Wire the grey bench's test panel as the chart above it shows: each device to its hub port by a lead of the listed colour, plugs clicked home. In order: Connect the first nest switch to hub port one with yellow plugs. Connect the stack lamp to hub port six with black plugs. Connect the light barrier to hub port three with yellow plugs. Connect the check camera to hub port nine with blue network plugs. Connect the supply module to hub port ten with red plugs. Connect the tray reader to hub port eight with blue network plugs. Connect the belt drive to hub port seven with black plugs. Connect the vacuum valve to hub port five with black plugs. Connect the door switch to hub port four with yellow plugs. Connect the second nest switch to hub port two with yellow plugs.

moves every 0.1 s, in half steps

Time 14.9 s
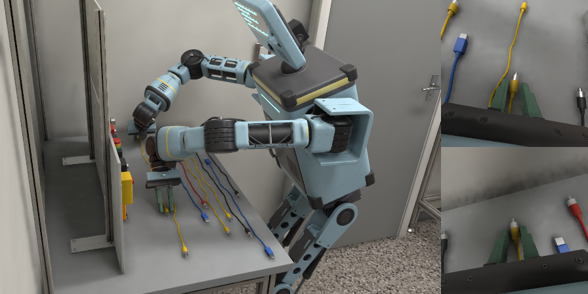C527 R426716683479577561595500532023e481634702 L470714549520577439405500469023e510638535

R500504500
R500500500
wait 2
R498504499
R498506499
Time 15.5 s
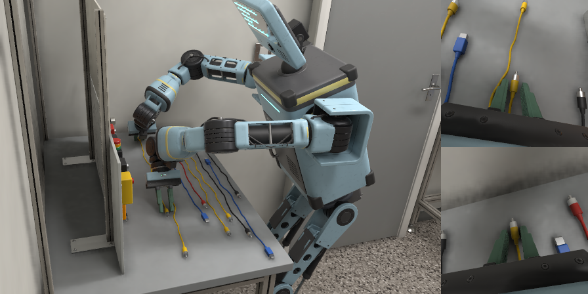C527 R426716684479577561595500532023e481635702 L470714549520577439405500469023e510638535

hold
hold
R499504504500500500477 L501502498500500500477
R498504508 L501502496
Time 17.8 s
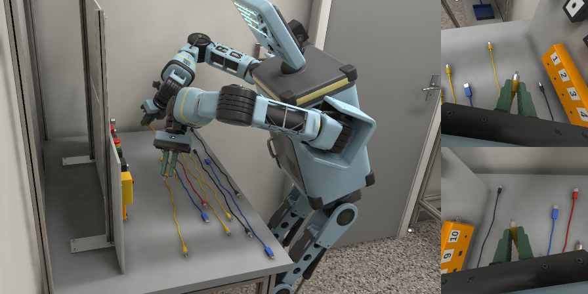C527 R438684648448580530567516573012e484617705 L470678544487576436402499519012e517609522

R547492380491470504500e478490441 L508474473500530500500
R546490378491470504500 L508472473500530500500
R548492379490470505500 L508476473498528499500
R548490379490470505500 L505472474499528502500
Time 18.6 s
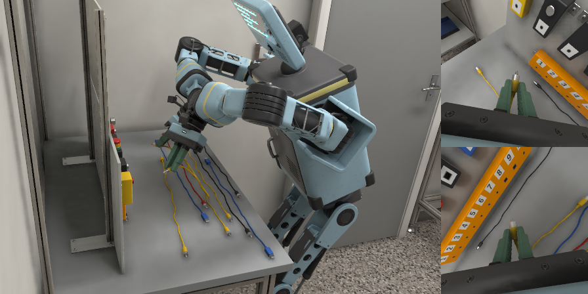C527 R459679593437577491526531591012e477615673 L473666533459575448421499561012e533599501

R550490377490470505500 L507474475500530500500
R550488379490470505500e508496417 L509474478498528499500
R548490379491470504500 L509474478498528501500
R542494383491470504500 L505476476499528502500
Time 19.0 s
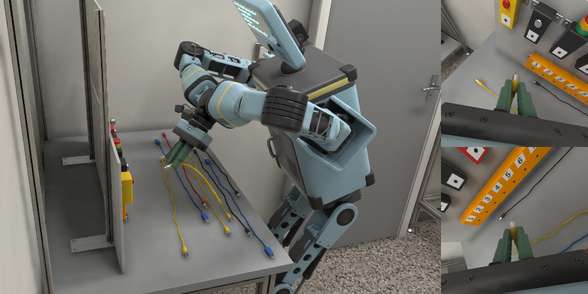C527 R470677566439574472504538592012e478615654 L475660528448575458436499577012e544598491

R534502389490470505500 L500480477500528500500
R517510399490472505500 L494484477500526500500
R501522411493474504500 L487492480500524500500e538508471
R483534422493478504500 L478500481500522500500e527508479
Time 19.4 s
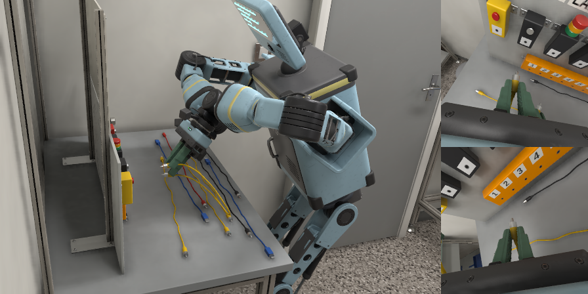C527 R473681545443569455484544589012e480620641 L473658523441575469453500588012e553599483

R468542432493480504500 L472506481499520502500
R453546447495484503500 L465512484499516502500
R445550461496488501500 L463518485500512500500
R445546474496490501500 L464516487500508500500
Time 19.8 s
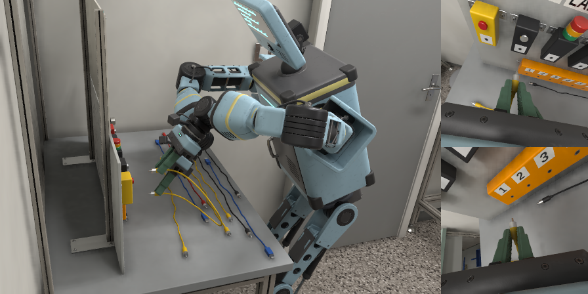C527 R463691533448567447473546584012e481629636 L466660519438575475463500593012e554603481

R449542483498492501500 L467516490500506500500
R457532490499496502500 L473514492499506502500
R467522492499498502500 L479512492
R482512497 L489506495
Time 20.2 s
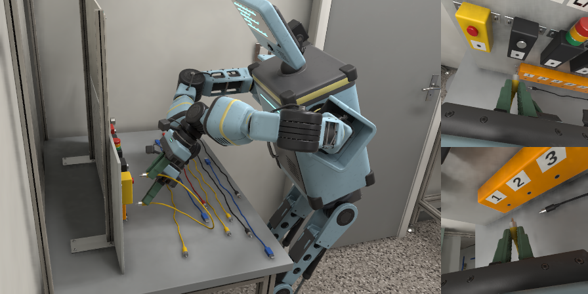C527 R456697531449566445470547583012e481635635 L461663517437574477466500594012e552606481

R494504500
hold
hold
R489500495 L488500492
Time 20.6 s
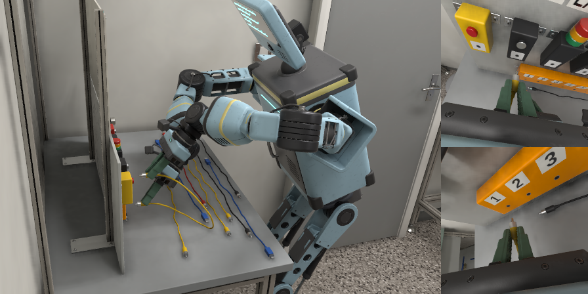C527 R455697531449566445470547583012e482635635 L460663517437574477466500594012e552606481

R478500489 L477500485
R477500487 L473500484
R478500489 L475500486
R483500493 L482500491
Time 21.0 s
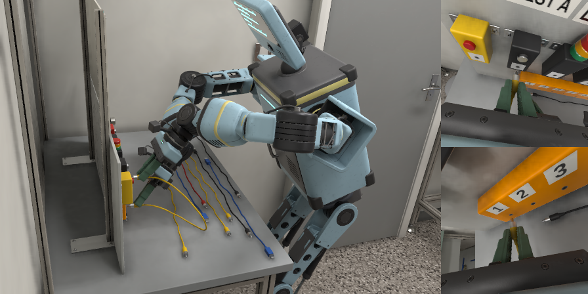C527 R450697528449566445470547583012e483636633 L454663514437574477466500594012e550607482

R490502497 L489500495
R495500496 L492500498
R493500496 L492500498
R487500494 L487500496e494494507
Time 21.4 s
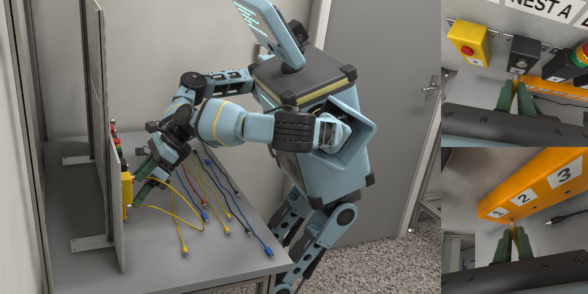C527 R448697527449566445470547583012e483637632 L453663513437574477466500594012e549607482

R481500494 L483500495
R477500493 L479500492
R473500492 L474500490
R471500492e505498491 L474502490
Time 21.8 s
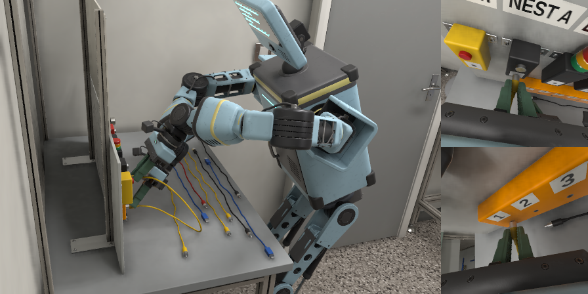C527 R447697527450567445470547583012e484637630 L451663512438575477466500594012e547606484

R471502492e505498491 L476502491
L479502492
hold
hold
R490500497498500501500 L493500496499500502500
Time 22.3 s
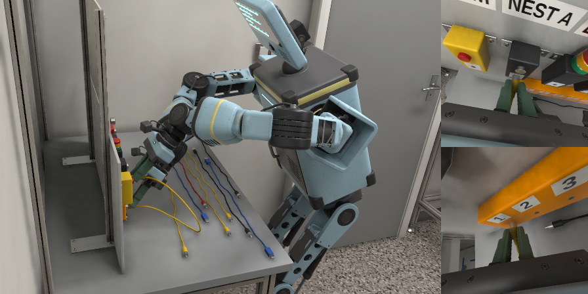C527 R446697527450567445470547583012e484637630 L451663512438575477465500594012e547607484

R502500501500500500512 L502500501500500500512
R506500502 L506500502
L506502502500500500500
hold
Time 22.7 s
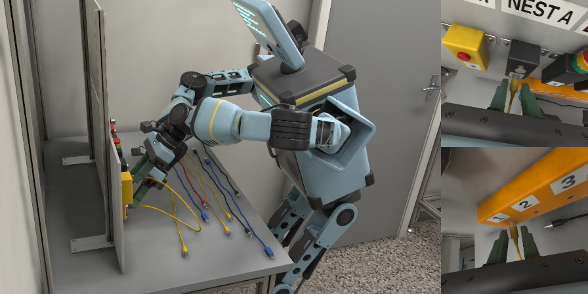C527 R447697527450567445470547583024e483636630 L451663512439576477466500594024e547606483

R501498502 L502498501
R508496507 L509494505
R517488513 L521488508
R531480524 L530484511
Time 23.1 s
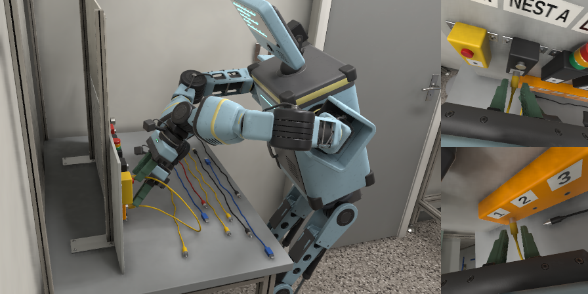C527 R449696528450567445470547583024e483635632 L453662513439576477466500594024e549606483

R540474533 L536482513
R550468542502500501500 L541482516
R554464551 L546482522e524480495
R549466566503500503500 L547488524500498500500
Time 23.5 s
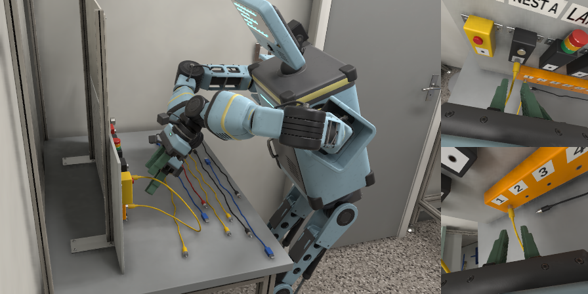C527 R459689537450567445470546583024e479628641 L462658517438575477466500594024e554603481

R542470579505500504484 L544494529500498500484
R528480591507498504500 L534508533500498500500
R511490599509498505500 L525518536499496502500
R490502605509496505500e491476587 L517528540498496501500
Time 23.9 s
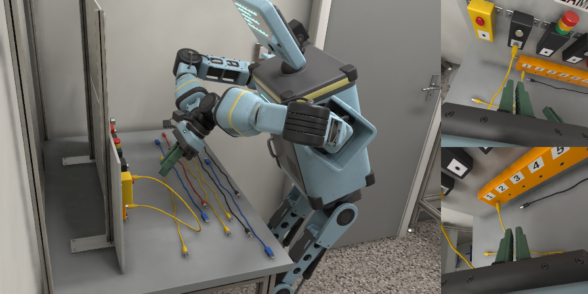C527 R466684556448567448467541585006e476621656 L470659524438575476463499593006e554602481

R476510610509496505500e495482596 L512534543498496501500
R466518615509496505500e499494602 L507540546499496502500
R460520617510496507500e506498608 L506544545499496502500
R460520609508496507500e513502600 L506540543499496502500
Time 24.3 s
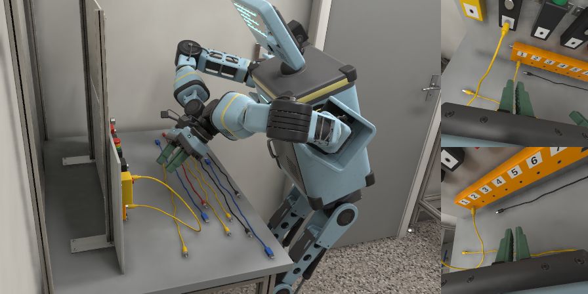C527 R459687581447568450462533586006e476619679 L472668534437573473461500592006e545603487

R463516598509498505500e517500592 L505534539499496502500
R472520583508498502500e518502574 L505532533500496500500
R476512568505498504500e519500564 L503524526499496502500
R480510553505498504500 L503520520
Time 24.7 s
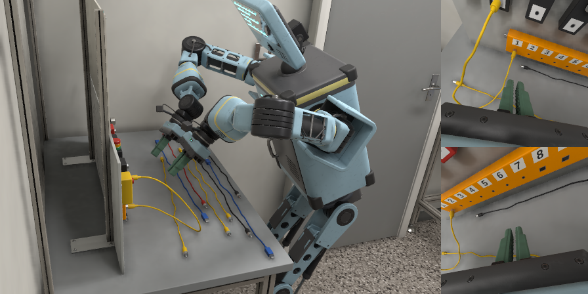C527 R452691600445569453460528587006e480619697 L473674541437572471458500591006e537605493

R485508537503498503500 L502514515
R492504519e506512521 L502508507
R498500506 L499502502
L500500500
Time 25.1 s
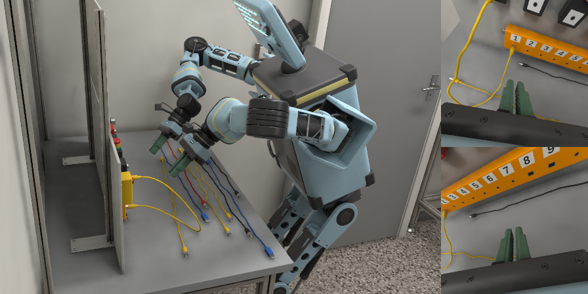C527 R450692606445569453458526587006e482621702 L473676544437572471458500591006e535605495

hold
hold
B501505496
B502513489
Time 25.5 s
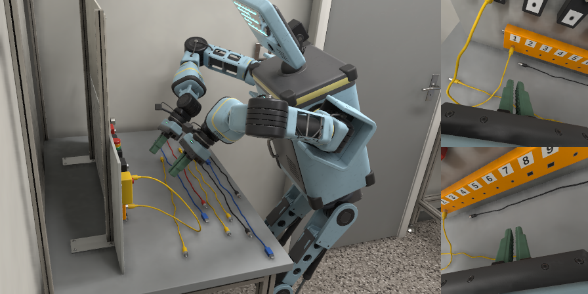C527 R450692606445569453459526587006e483621702 L473676544437572471458500591006e535605494

B504521482
B506526479
B506527478
B505523480
